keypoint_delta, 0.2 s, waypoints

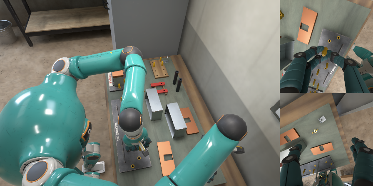R 241 657 218, 0 100 0, -17 0 -99, 126, tips 0 -75 146, 12 74 147, -12 74 147. L 4 712 277, 11 99 3, -89 12 -45, 0, tips 0 7 145, 12 -14 147, -12 -2 144. Base. Camera 854, 1 79 61, 100 -1 0

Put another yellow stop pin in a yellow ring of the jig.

R500500500 L499530499500500500500500500t500491496i500514494m500502499 B500500500
